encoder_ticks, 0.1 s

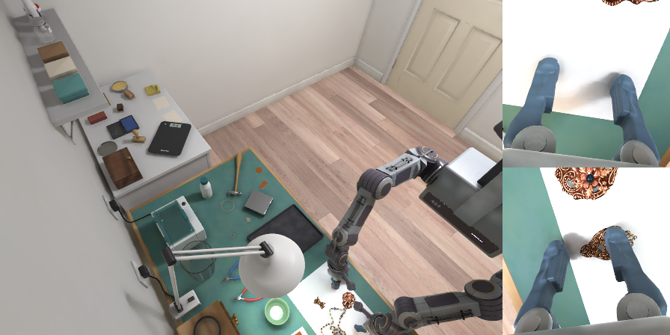R joints 106 7 22 69 1 -41 -89, 480 -101 19, -5 37 -93, 100 0 -6, 32. L joints 92 -5 46 39 44 -43 -117, 512 50 16, 0 -25 -97, -100 1 0, 46. Torso joints 486. Base. Camera 935 -36 1182, -33 -49 -81, -82 57 -1
3257,2122,2293,2834,2057,1578,1036,32,3100,1987,2566,2492,2554,1561,711,46,486,0,0,2048

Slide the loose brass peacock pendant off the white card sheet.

3307,2144,2286,2973,2058,1657,1038,32,3094,1988,2569,2495,2552,1566,712,46,486,0,0,2048
